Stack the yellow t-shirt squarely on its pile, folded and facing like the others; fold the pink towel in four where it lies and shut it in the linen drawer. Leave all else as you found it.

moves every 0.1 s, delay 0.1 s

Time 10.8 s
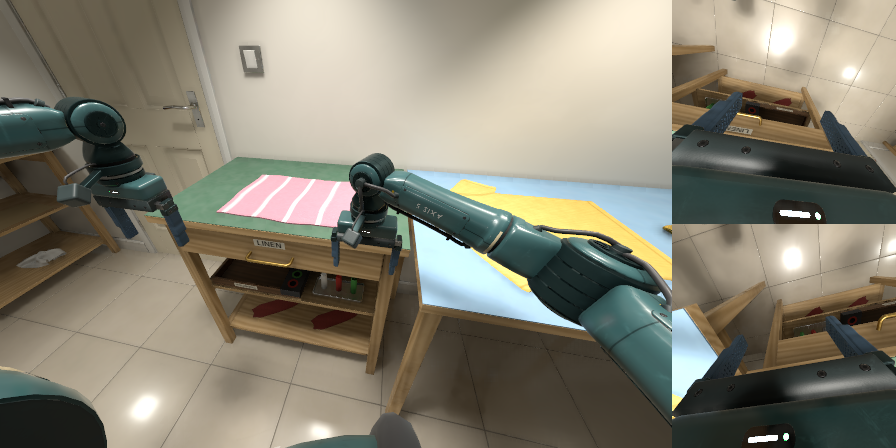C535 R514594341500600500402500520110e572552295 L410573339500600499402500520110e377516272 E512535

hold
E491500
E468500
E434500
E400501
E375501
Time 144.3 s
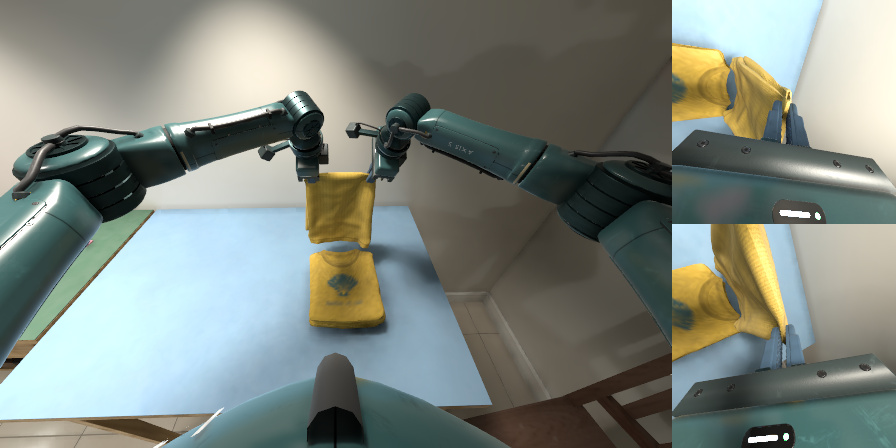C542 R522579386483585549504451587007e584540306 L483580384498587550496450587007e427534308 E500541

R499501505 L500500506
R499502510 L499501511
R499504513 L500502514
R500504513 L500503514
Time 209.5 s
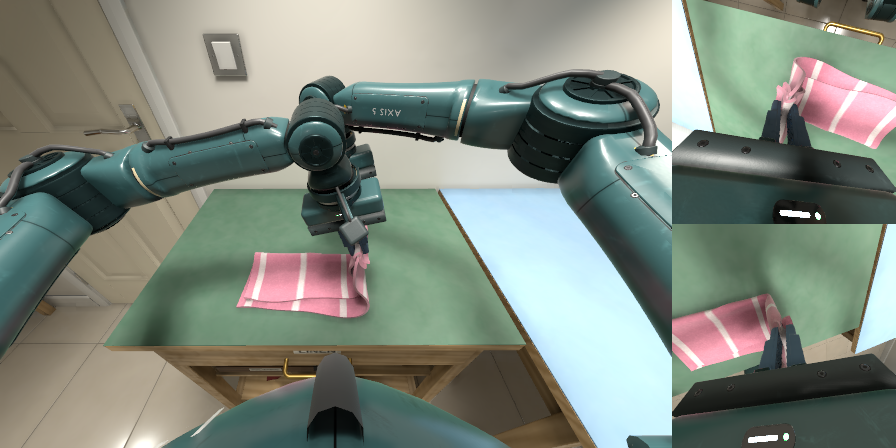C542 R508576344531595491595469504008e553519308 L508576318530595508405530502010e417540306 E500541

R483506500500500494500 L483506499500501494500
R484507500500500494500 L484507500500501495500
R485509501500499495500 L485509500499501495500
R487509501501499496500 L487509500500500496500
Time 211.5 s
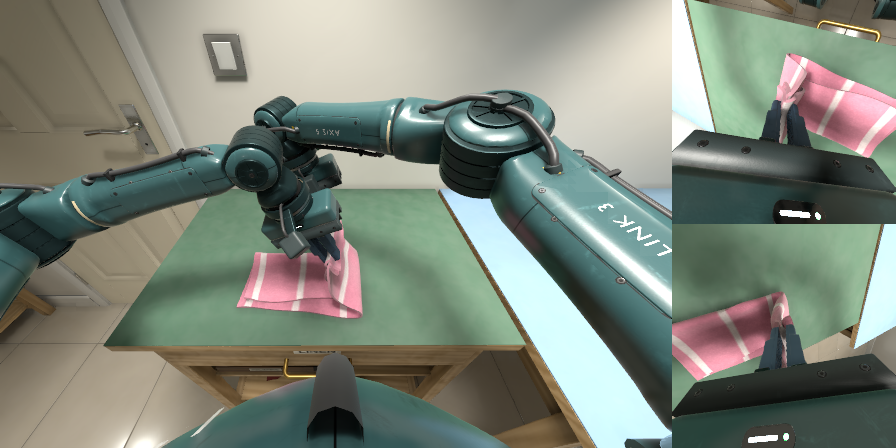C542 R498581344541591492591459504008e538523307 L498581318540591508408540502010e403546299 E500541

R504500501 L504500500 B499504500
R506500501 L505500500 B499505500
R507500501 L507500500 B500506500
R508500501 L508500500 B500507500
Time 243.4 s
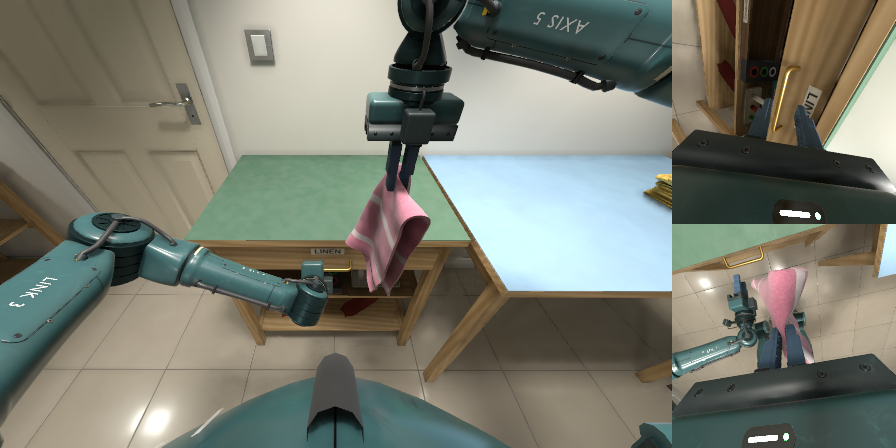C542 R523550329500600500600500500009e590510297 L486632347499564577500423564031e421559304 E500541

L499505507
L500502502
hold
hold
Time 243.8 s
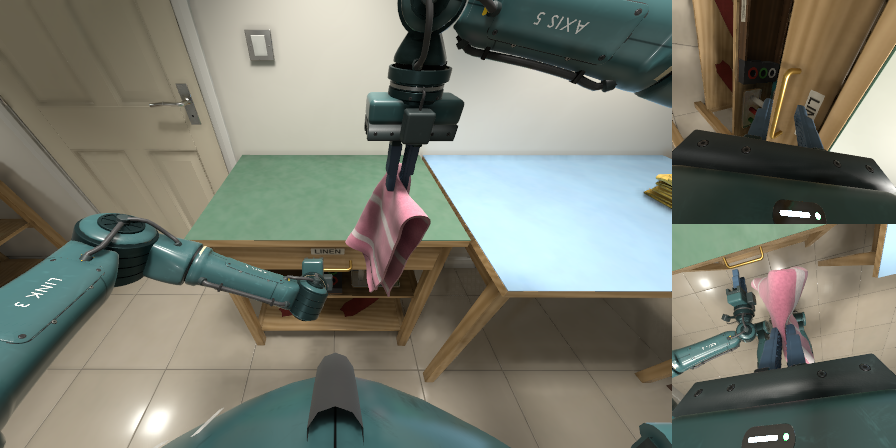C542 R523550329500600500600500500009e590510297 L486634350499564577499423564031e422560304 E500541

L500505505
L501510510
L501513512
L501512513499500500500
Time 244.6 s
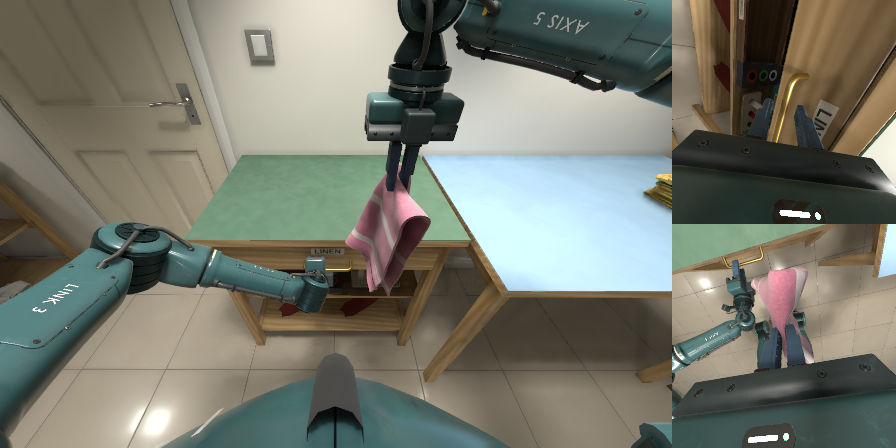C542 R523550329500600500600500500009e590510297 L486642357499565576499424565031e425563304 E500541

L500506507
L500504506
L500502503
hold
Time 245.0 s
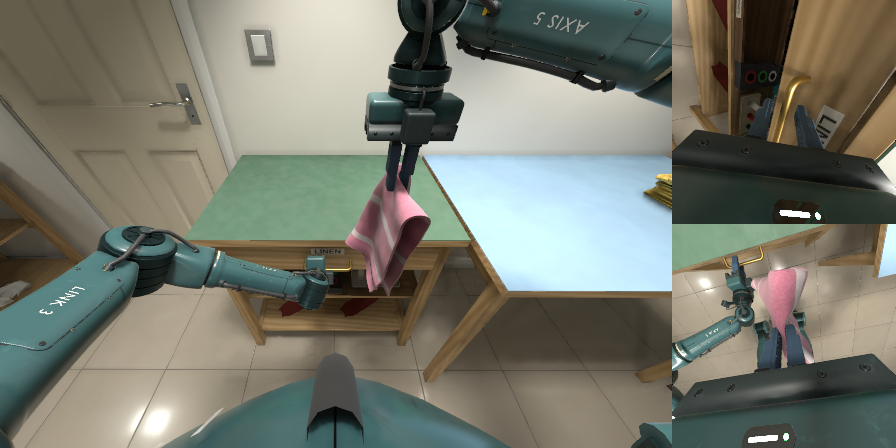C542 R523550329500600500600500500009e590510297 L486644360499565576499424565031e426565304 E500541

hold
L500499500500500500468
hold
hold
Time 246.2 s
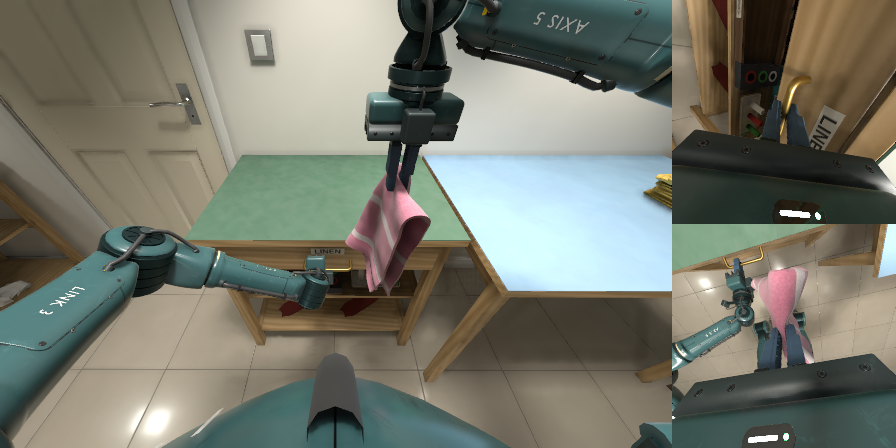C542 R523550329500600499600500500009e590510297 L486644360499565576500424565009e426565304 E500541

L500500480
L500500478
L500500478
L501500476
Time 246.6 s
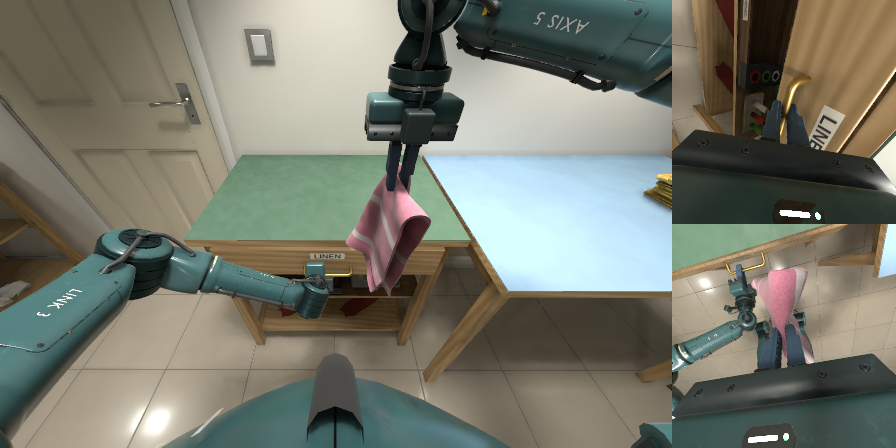C542 R523550329500600499600500500009e590510297 L486644354499564576500424564009e425566303 E500541

L501500475
L501500474500500500500
L501500473
L501501472
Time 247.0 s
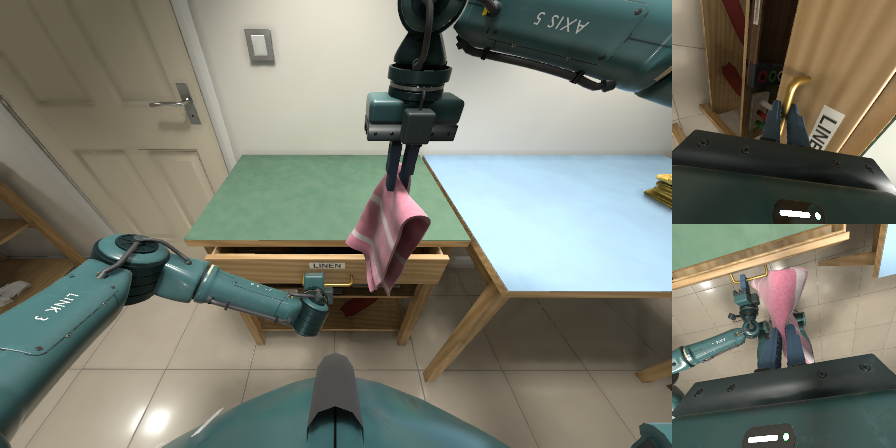C542 R523550329500600499600500500009e590510297 L486644344499564577500423564009e423568301 E500541

L501501471
L501501471
L501501471
L501501471
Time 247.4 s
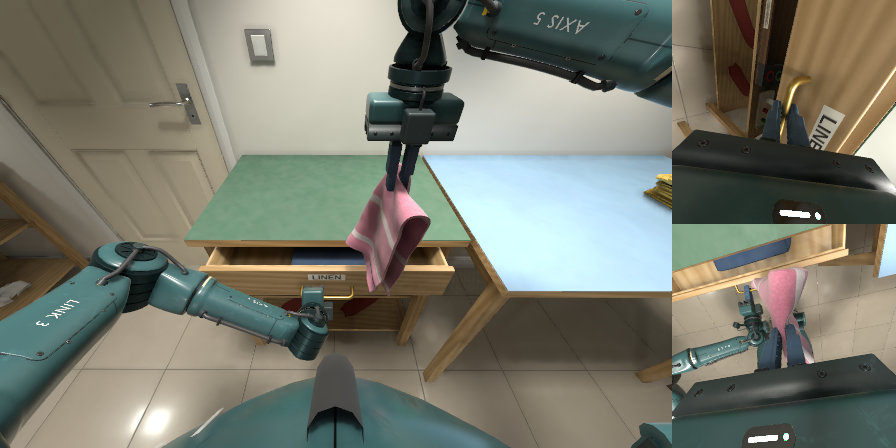C542 R523550329500600499600500500009e590510297 L486644335499564577500423564009e422570300 E500541

L501501470
L501501470
L502502470
L502502471
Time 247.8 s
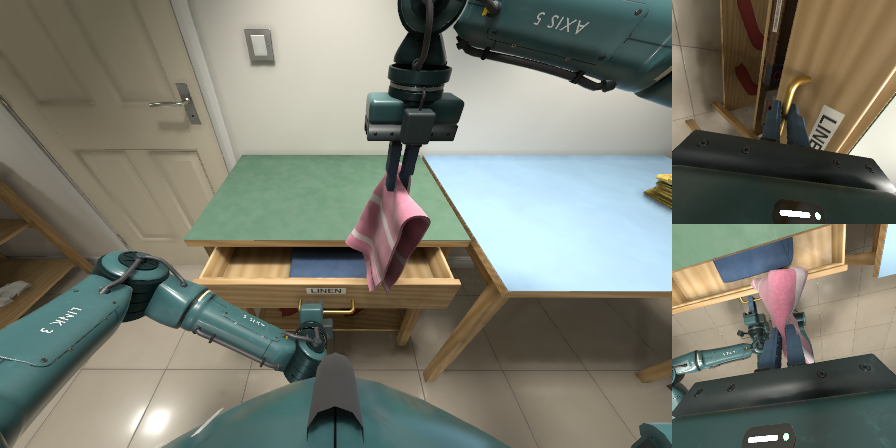C542 R523550329500600499600500500009e590510297 L486644324499564577500423564009e422575298 E500541

L502502471499500499500
L502502471
L502502471
L502502472
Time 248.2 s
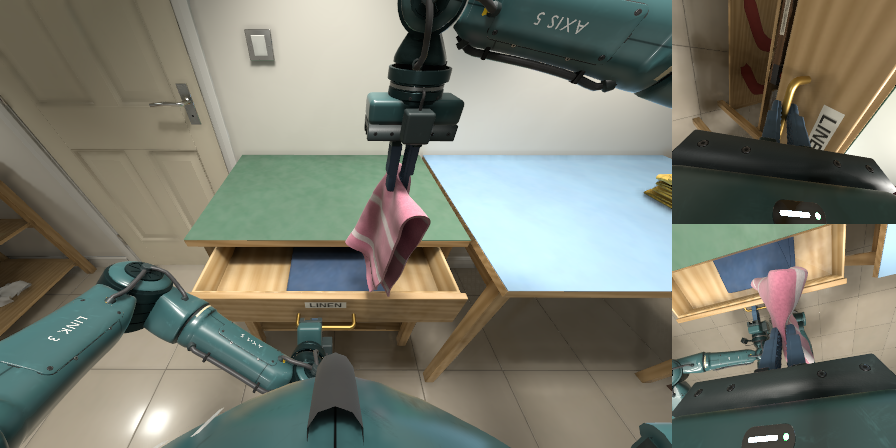C542 R523550329500600499600500500009e590510297 L486644315499563577499423563009e422578297 E500541

L502502474
L502502475
L502502476
L502502478
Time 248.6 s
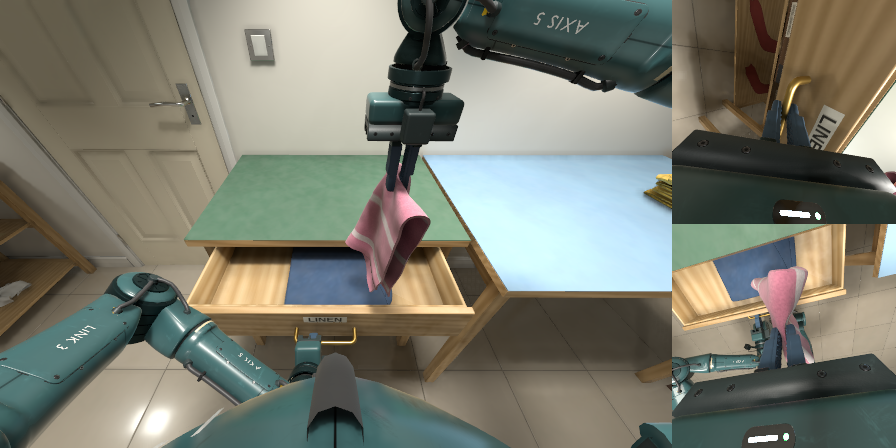C542 R523550329500600499600500500009e590510297 L486644305499563578499422563009e424582294 E500541

L502502480
L503503483
hold
hold
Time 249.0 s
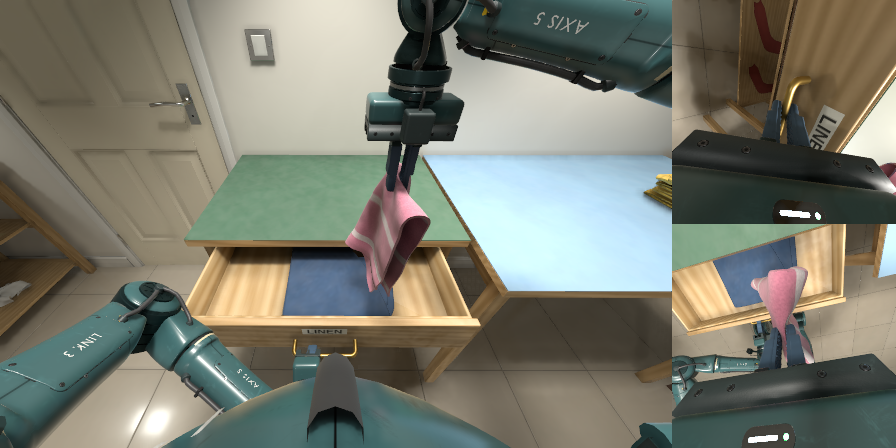C542 R523550329500600499600500500009e590510297 L486644300499563578499422563009e424584293 E500541

hold
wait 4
R490500501501500501500
R480500503501500502500
R474500503502500502500
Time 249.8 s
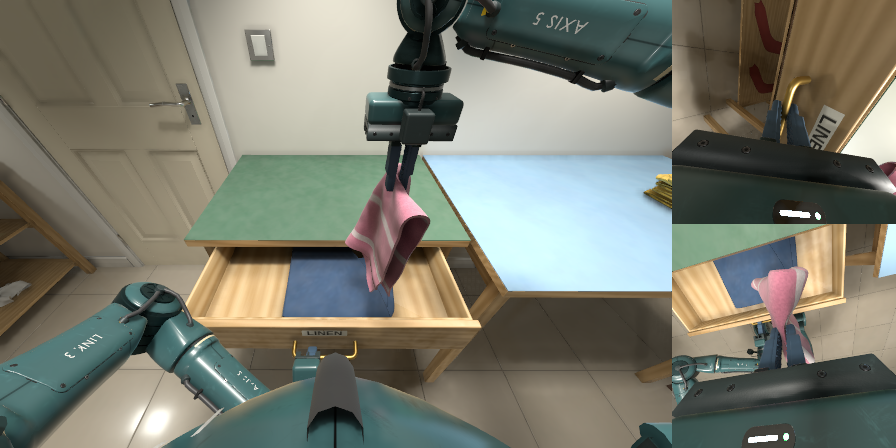C542 R522550329499600500600501500009e589510297 L486644300499563578499422563009e424585293 E500541

R474500503502500502500 L503503495
R473500504502500503500
R472501504502499503500
R472501504502499503500
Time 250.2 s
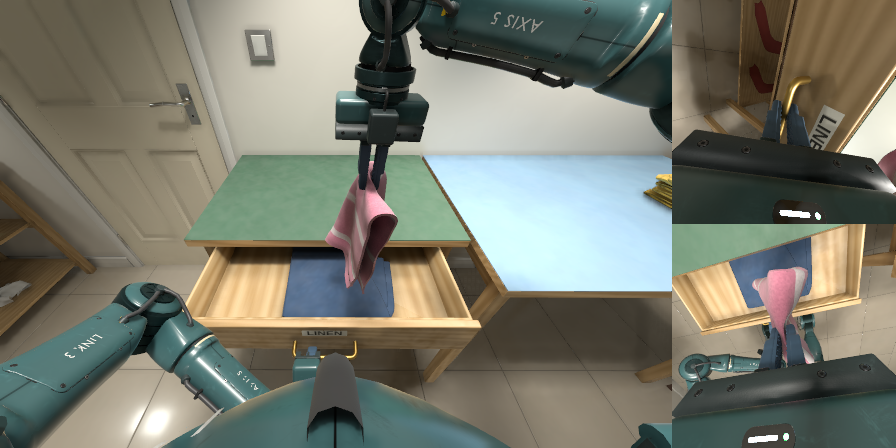C542 R509550331496600503600504500009e579509301 L486644300499563578499422563009e425585293 E500541

R471502504502500503500
R471502505502500503500
R471502504503500503500
R470502504503500504500
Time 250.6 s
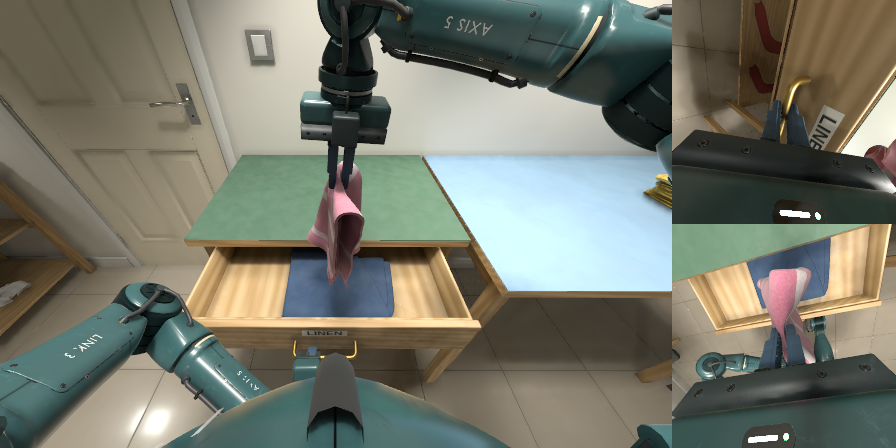C542 R497551332492600505600508501009e570509304 L486644300499563578499422563009e425585293 E500541

R470503504503500504500
R470503505503499504500
R470504505503499504500
R469505505503499504500
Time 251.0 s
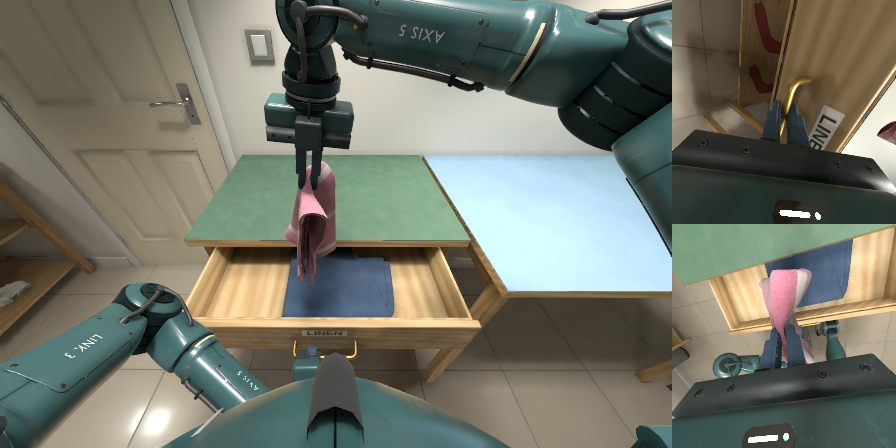C542 R486552334488599509599512502009e563509305 L486644300499563578499422563009e425585293 E500541

R467508506503500504500
R466512507503500505500
R466517506502499506500
R469520506503499505500
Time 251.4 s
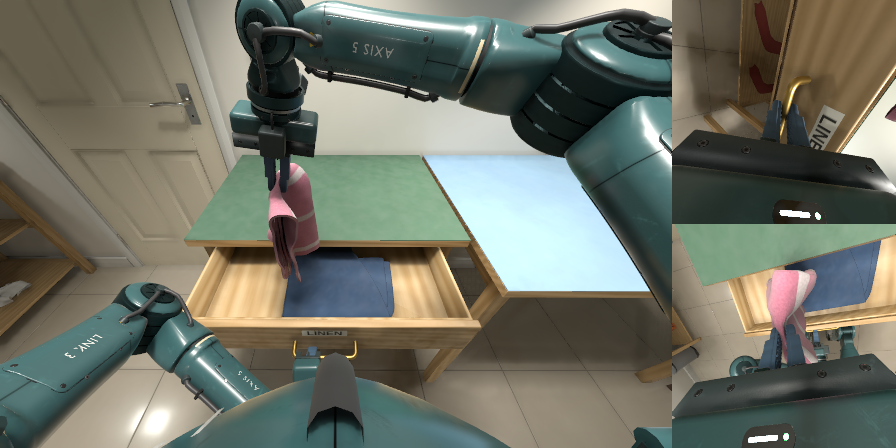C542 R472556336483598512599517503009e553512306 L486644300499563578499422563009e425585293 E500541

R472521505503499505500
R480521504503500505500
R490522503502500505500
R499523502501499505500
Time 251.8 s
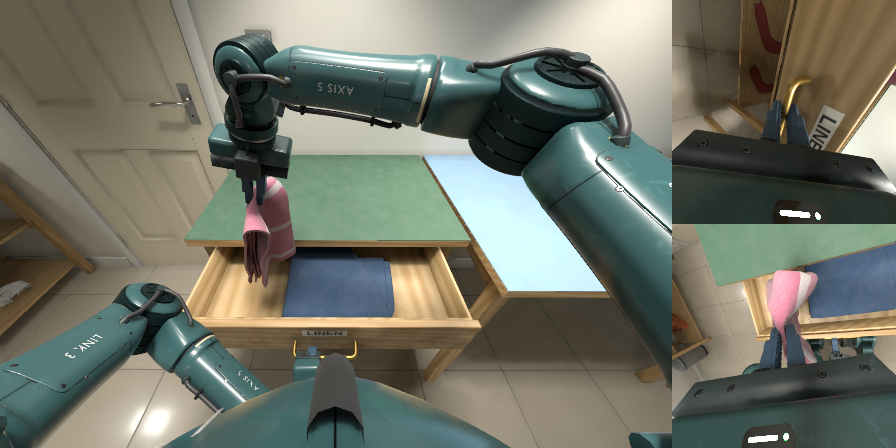C542 R460566338476596516597524505008e546518307 L486644300499563578499422563009e425585293 E500541

R506523501501499504500
R510524500500500503500
R512525500500500503500
R514525500500499504500
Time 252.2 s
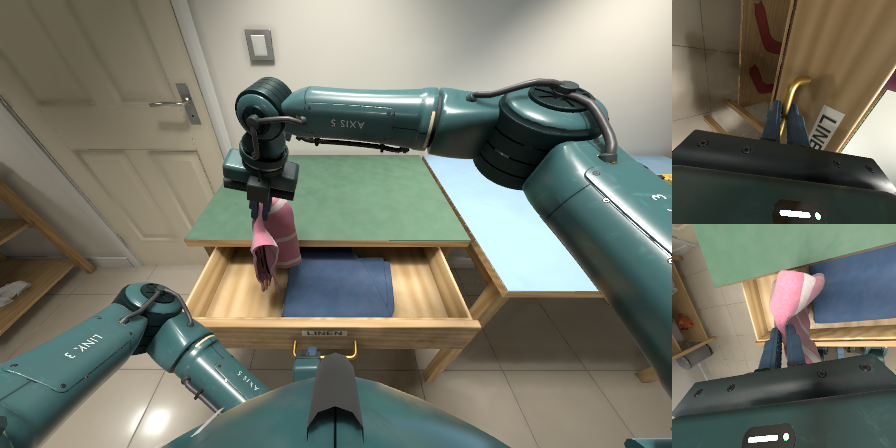C542 R462574339471594517596528506008e550523309 L486644300499563578499422563009e425585293 E500541

R517524500500499504500
R520524500500499504500
R523524500500499503500e528511500
R525524500500499503500e527510499
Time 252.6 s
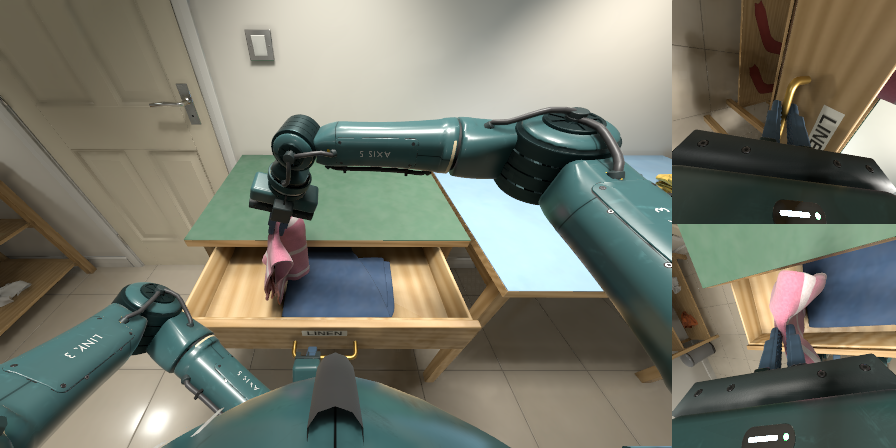C542 R469585339466593516594533507008e560529310 L486644300499563578499422563009e425585292 E500541

R526524500500500504500
R526524500500500504500
R524523500499499504500
R523524500500499503500
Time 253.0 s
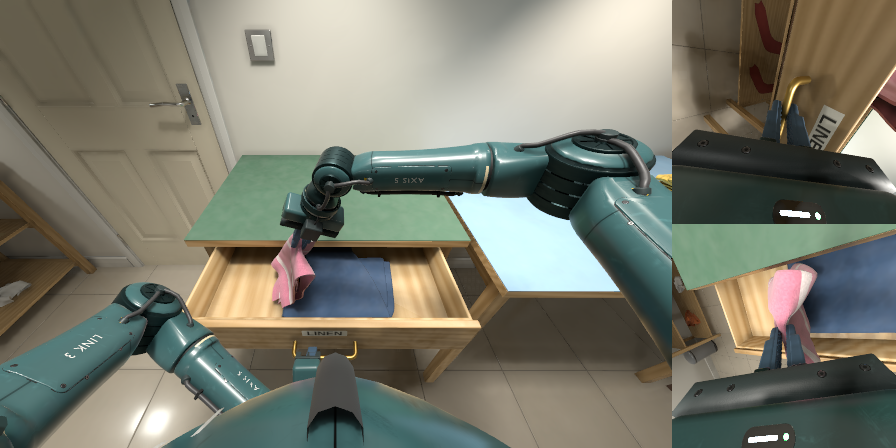C542 R480596339461591516592538508008e575535309 L486644300499563578499422563009e425585292 E500541

R523525500500500503500
R522524501500500504500
R522523501500499504500
R523524500500499504500
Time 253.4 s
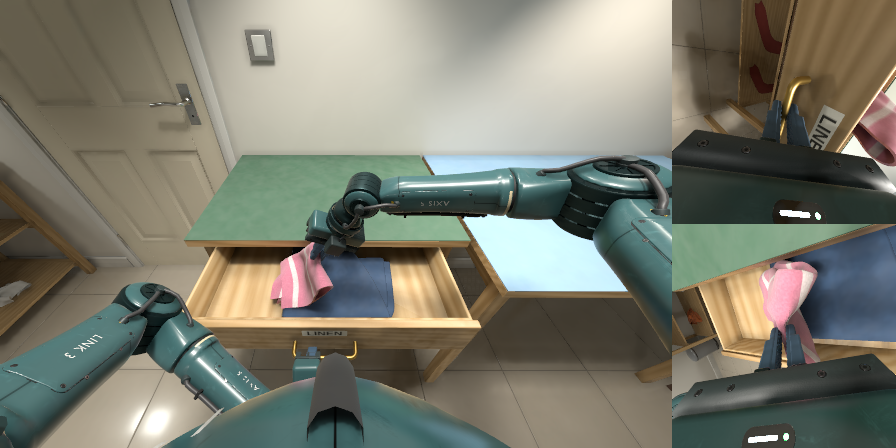C542 R489605339457589516590542508008e582540307 L486644300499563578499422563009e425585292 E500541

R522523500500499503500
R521522500500500503500
R521521501500500503500
R522521500500500504500
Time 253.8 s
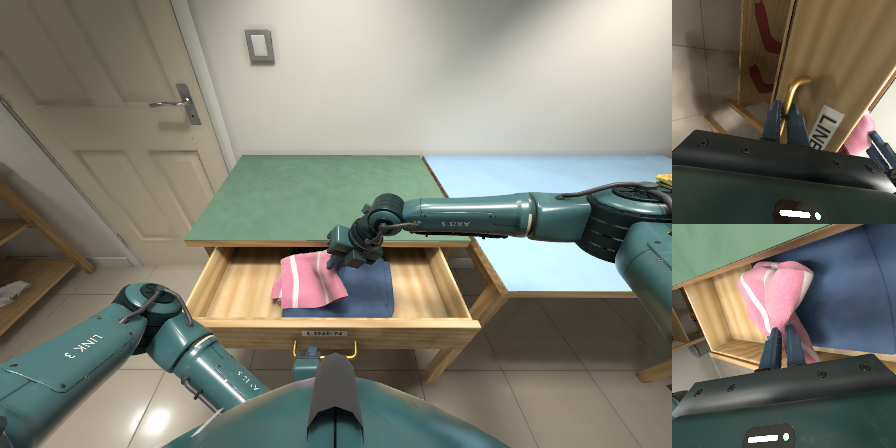C542 R499616339453587515588547509008e592548301 L486644300499563578499422563009e425585292 E500541

R522520500500499504500
R522520500500499503500
R521520500500499503500e513508490
R520518500500500503500
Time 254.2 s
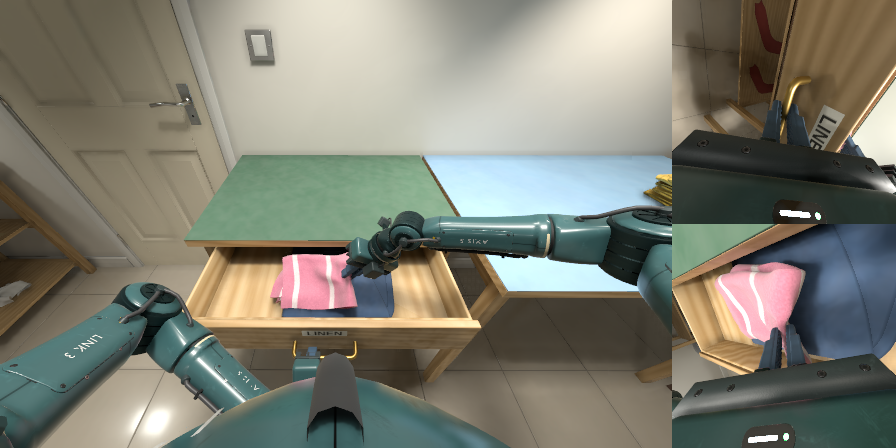C542 R508625339449585514586550510008e599553297 L486644300499563578499422563009e425585292 E500541

R520516501500500503500
R518514500500500503500
R516513500500500503500
R513511500500499503500
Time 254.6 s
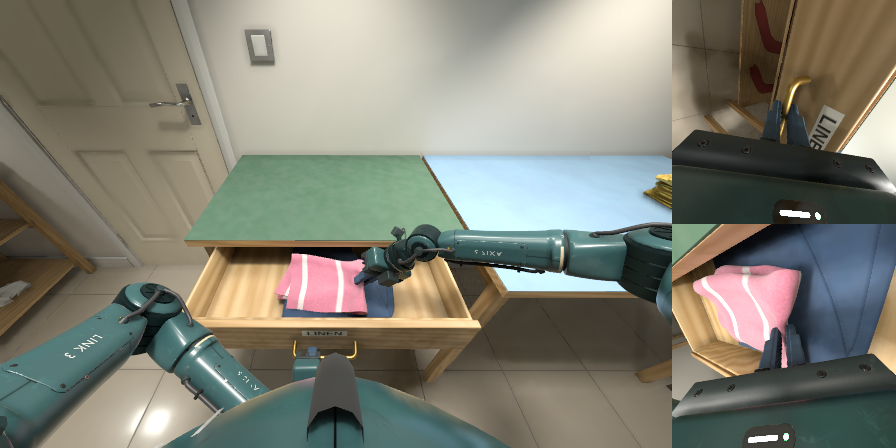C542 R515631339445583514584554510008e603555293 L486644300499563578499422563009e425585292 E500541

R512509501
R511507500
R511506500
R510506500
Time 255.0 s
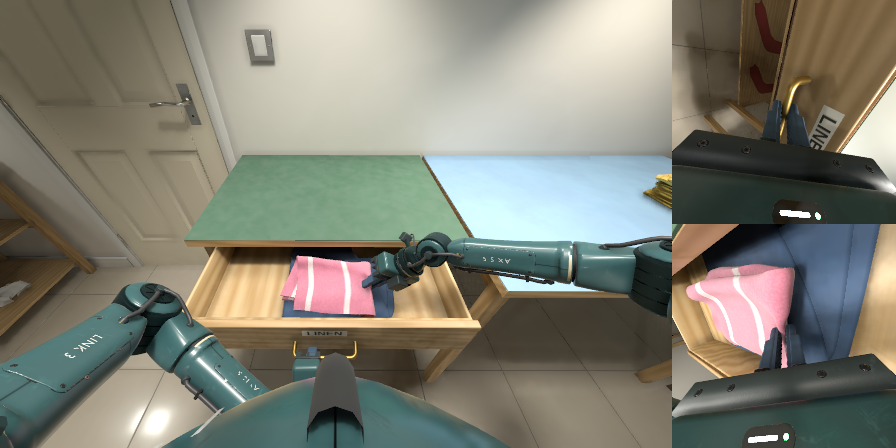C542 R520635339443581514582556511008e606558290 L486644300499563578499422563009e425585292 E500541

R509506500500500501500
R508505500
R508505500
hold
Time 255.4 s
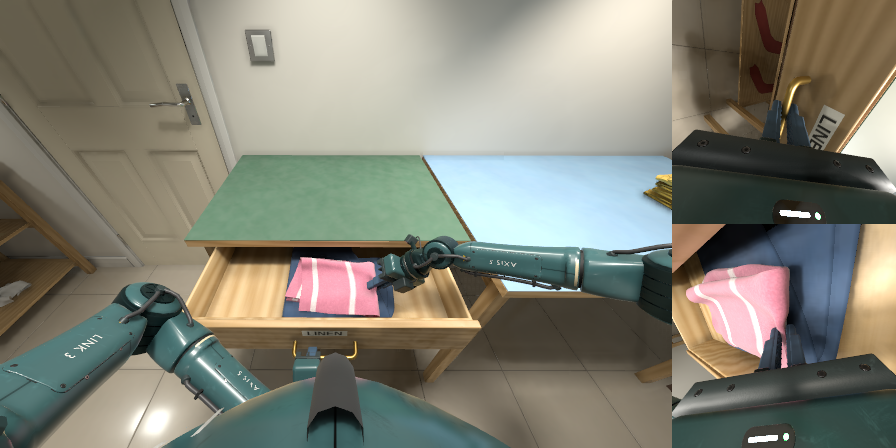C541 R523636340442580514581557511009e608559288 L486644300499563578499422563009e425585293 E500541

R504504499
hold
hold
R503504499499500498506
R504503499499500497510
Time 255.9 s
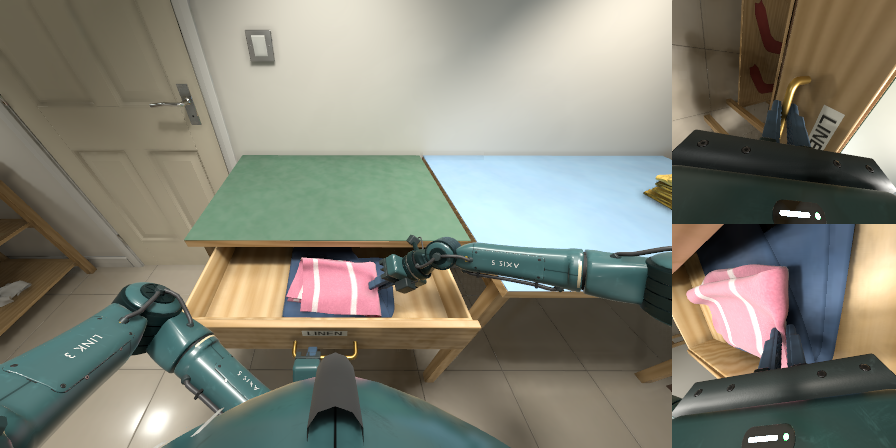C541 R524636340441580514581558511009e608560288 L486644300499563578499422563009e425585293 E500541

R504502499500499497503
R503501500500499497500
R502499500500500497500
R502498500500500498512
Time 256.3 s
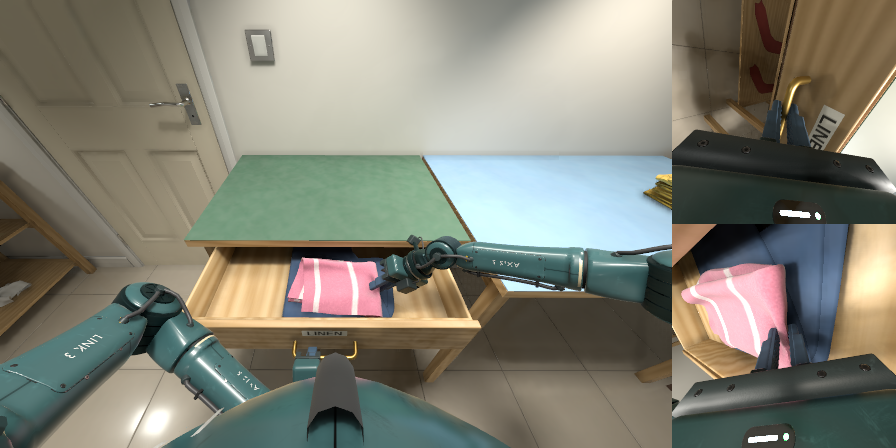C542 R525637339444582513583555511014e608559288 L486644300499563578499422563009e425585293 E500541

R502497500500500498500
R502497500500500498514
R502495499500500497500
R505494499500501497500
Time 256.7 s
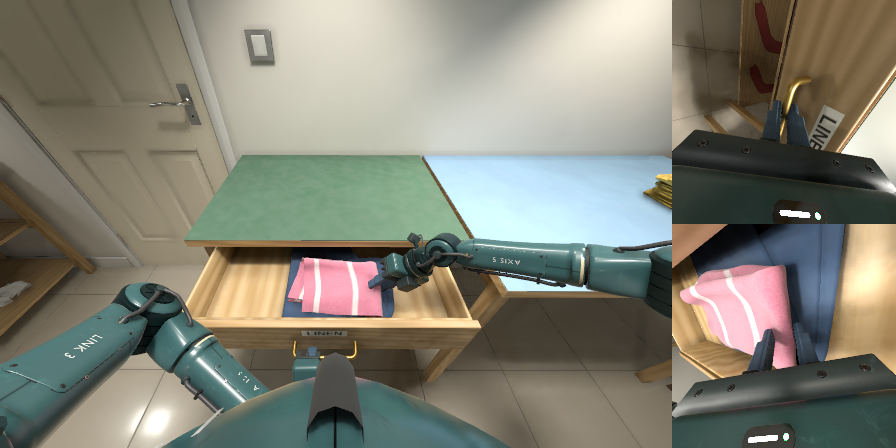C542 R526635339447583514584552511029e608557289 L486644300499563578499422563009e425585292 E500541

R508490499500501496500
R509488498500501495500
R509486498500501494500
R508486498500501493503
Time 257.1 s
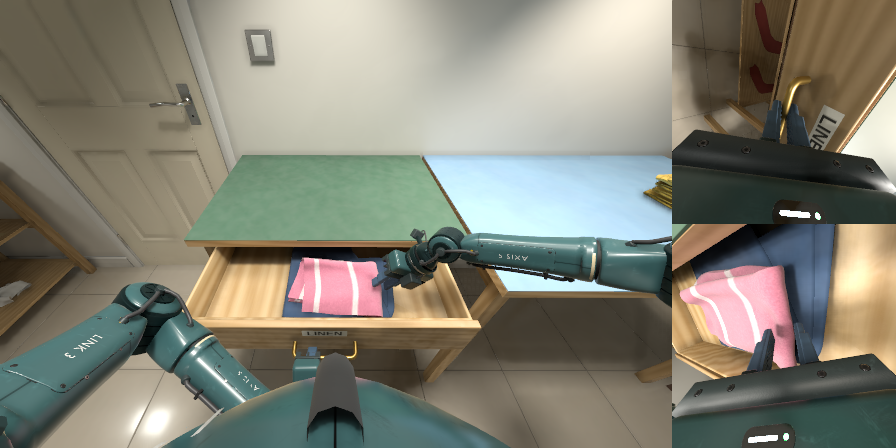C542 R529631339452587515588547510029e610552288 L486644300499563578499422563009e425585293 E500541

R507485497499501491500
R506484497499502489500
R505482496500502487500e495479508
R505481496500502487500
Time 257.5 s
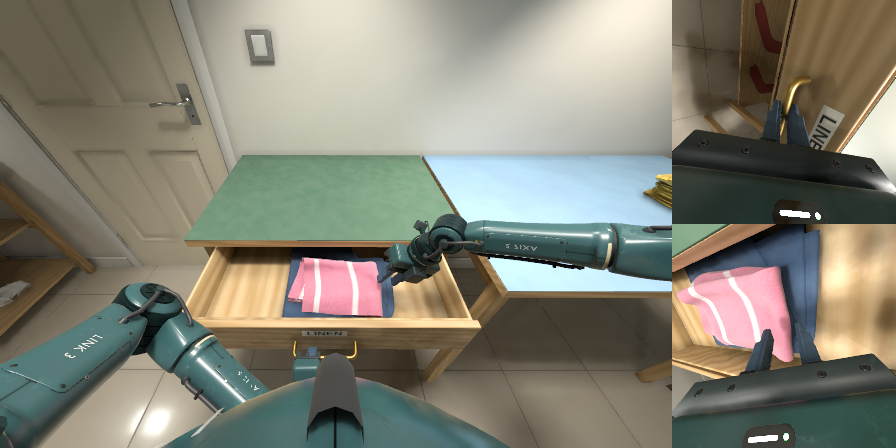C542 R532625338463592515593537508032e610548289 L486644300499563578499422563009e425585293 E500541

R504481496500502489500
R504481496500502489500
R503482495500502490500
R502484496500501492500
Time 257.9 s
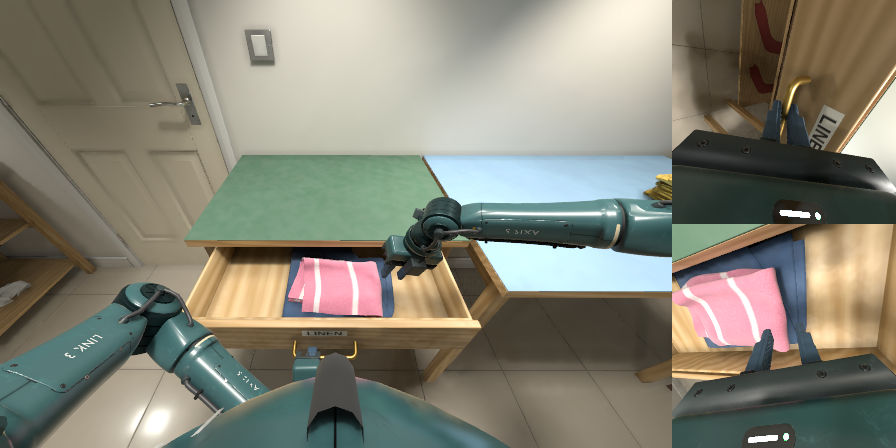C542 R533616336481597516598518504032e607539293 L486644300499563578499422563009e425585293 E500541

R501490497500501495500
hold
hold
hold
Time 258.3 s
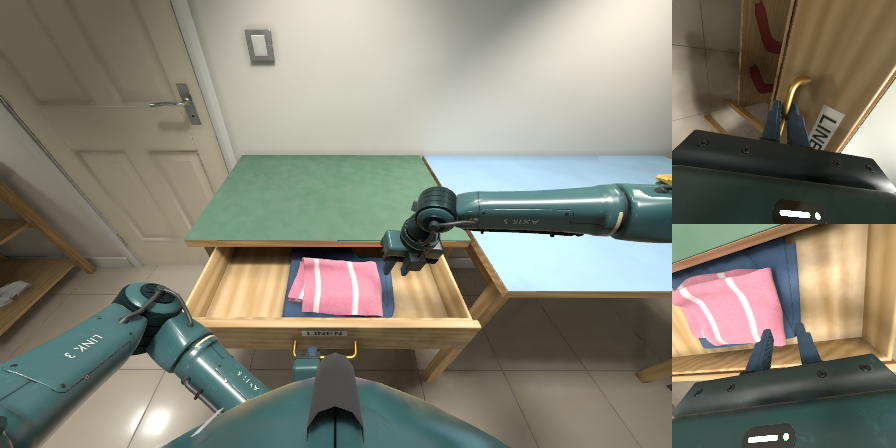C542 R534613335488598517599512503032e605537294 L486644300499563578499422563009e425585293 E500541

hold
hold
R500500501
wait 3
R490501500499500499497
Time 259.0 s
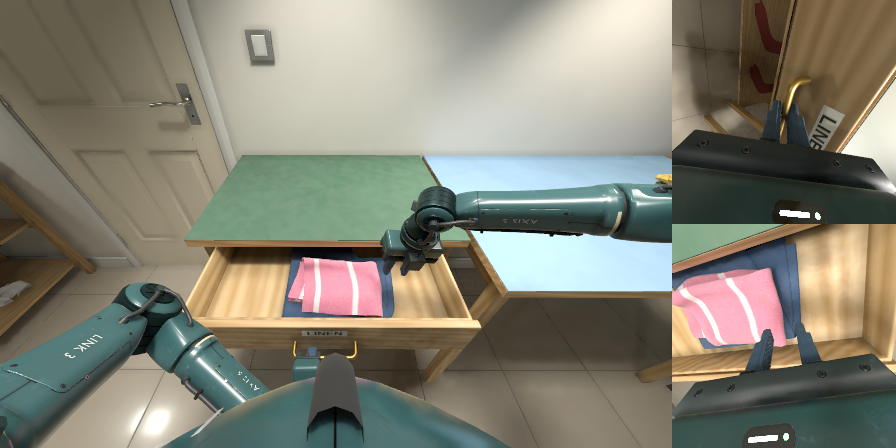C542 R534613335487598517599512503032e605537294 L486644300499563578499422563009e425585292 E500541

R479501500499500499494
R472500500499500498500
R470500500499500498495
R468501501499500498500
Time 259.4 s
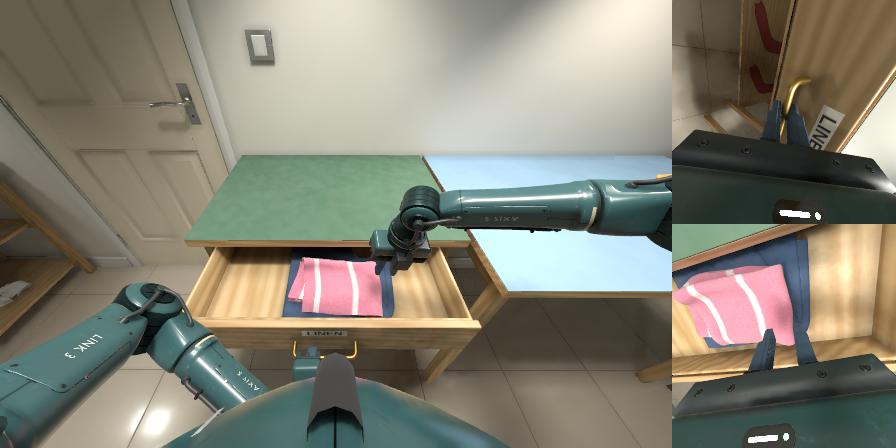C542 R527613335489598515599511503026e599537298 L486644300499563578499422563009e425585292 E500541

R467501500499500497496e467499517
R467501500498501497500e465499516
R467501500498501497495e464500514
R466502500498500497500e463500512
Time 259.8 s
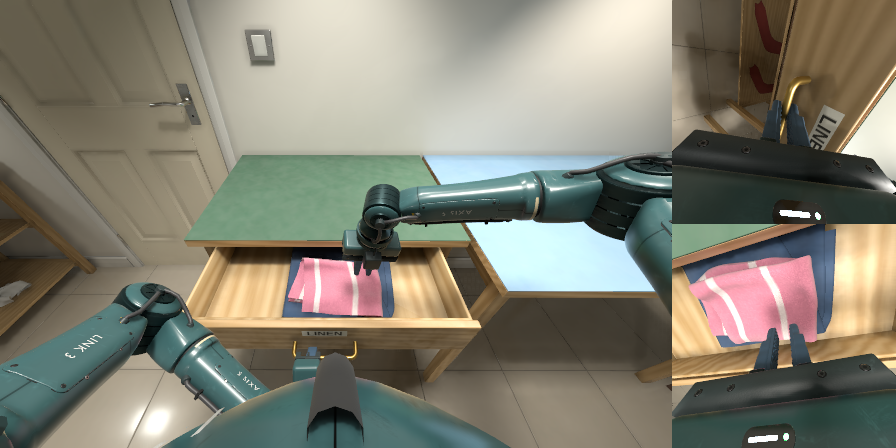C542 R513613335493599513600507502017e586538305 L486644300499563578499422563009e425585292 E500541

R465502500499500497496e462503511
R467502501499501497500e463504509
R467502501499501497500
R467504501499500498500
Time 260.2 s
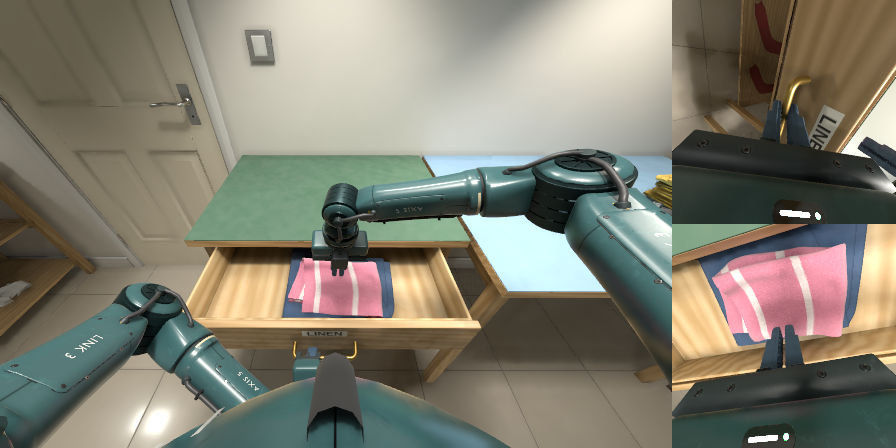C541 R497615335499599511600501501005e566539310 L486644300499563578499422563009e425585292 E500541

R466505501
R466509501
R467511501500500500495
R471513501
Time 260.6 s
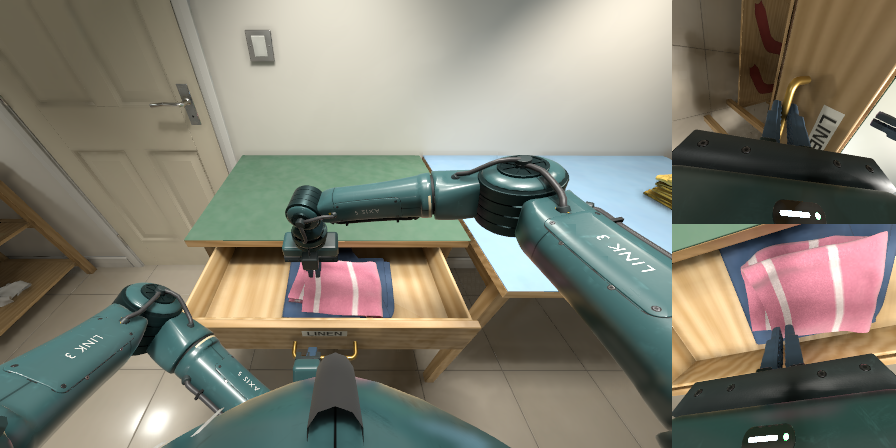C542 R484617336500600510600500501005e555542311 L486644300499563578499422563009e425585292 E500541

R476515501
R485515501
R491516500
R496516501
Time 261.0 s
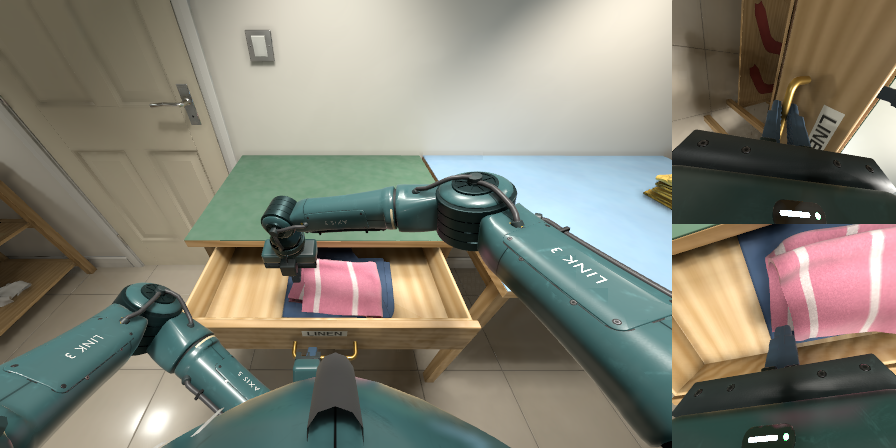C542 R474623336500600510600500501000e543547309 L486644300499563578499422563009e425585292 E500541

R498518500
R499517500
R499517499
R500516500
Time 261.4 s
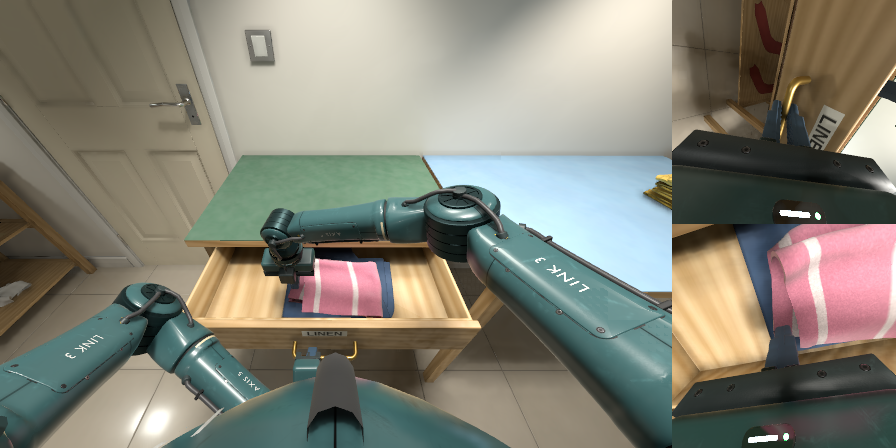C542 R473631336500600510600500501000e540552308 L486644300499563578499422563009e425585292 E500541

R500516499
R500510500
hold
hold
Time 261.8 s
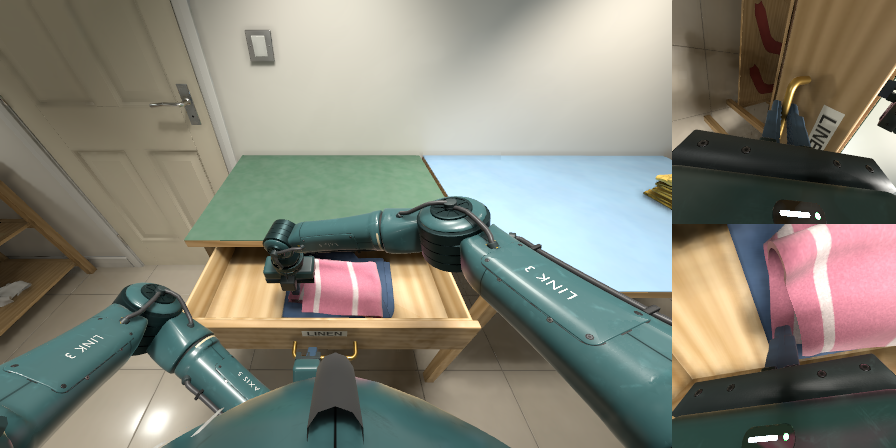C541 R473636336500599510600500501000e540554307 L486644300499563578499422563009e425585292 E500541

hold
R500502500
R500507500
R500509500
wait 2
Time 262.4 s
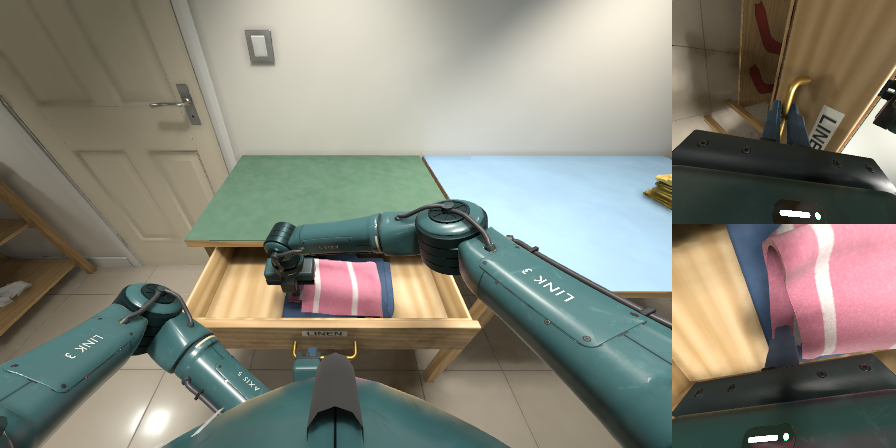C541 R473637336500599510600500501000e539556307 L486644300499563578499422563009e425585293 E500541

R501502500
hold
R500502500
R501502499
R501502497
R502502495
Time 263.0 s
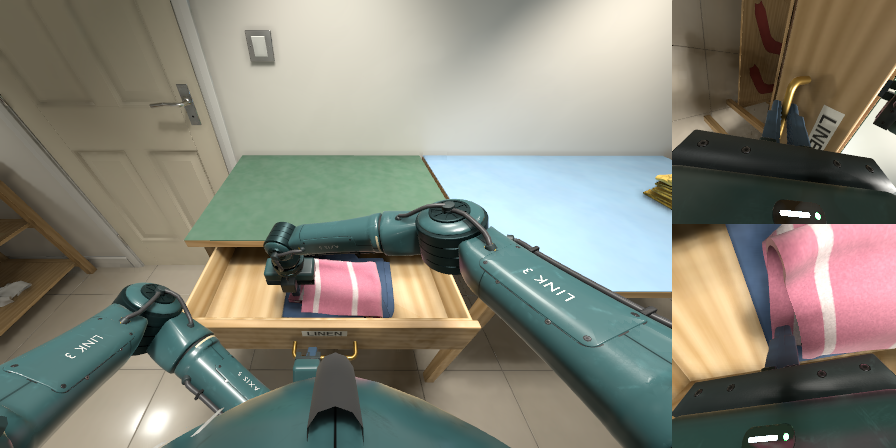C541 R473637336500599510600500501000e539555307 L486644300499563578499422563009e425585293 E500541

R502502494
R502502494
R502502494
R503503493
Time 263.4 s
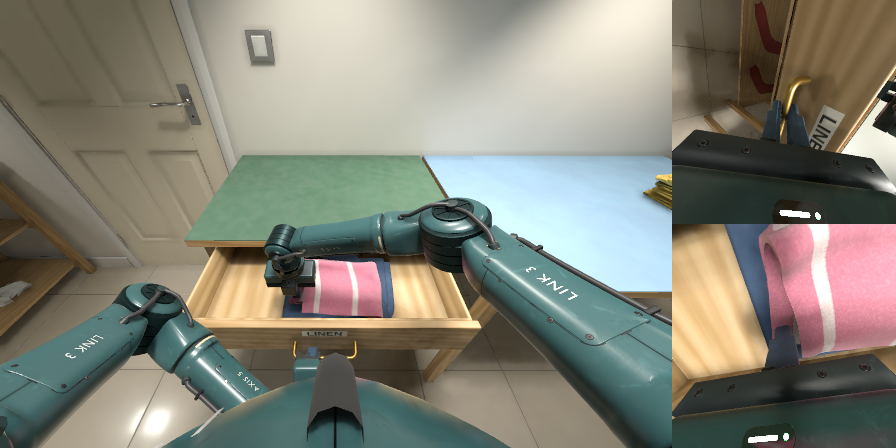C541 R473637334500599511600500501000e540555307 L486644300499563578499422563009e425585292 E500541

R503503493
R502502494
R502502494
R503503493
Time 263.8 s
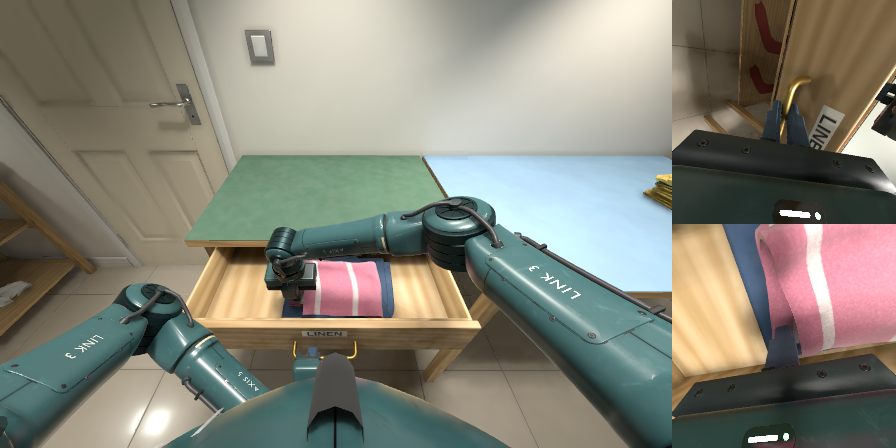C541 R474637332500599511600500501000e542554308 L486644300499563578499422563009e425585292 E500541

R503503493
R502503495
hold
R501502498
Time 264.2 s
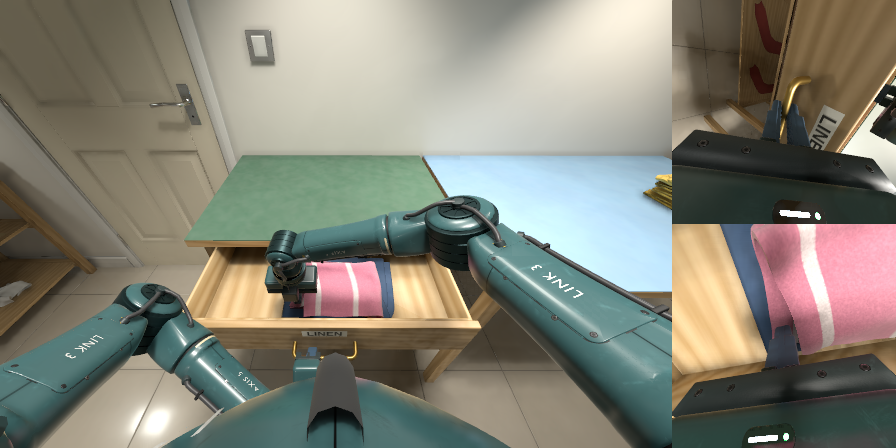C541 R474637330500599511600500501000e543554308 L486644300499563578499422563009e425585292 E500541

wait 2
R501497498
R501491498499500500500
R502487498
R502485499499501500500
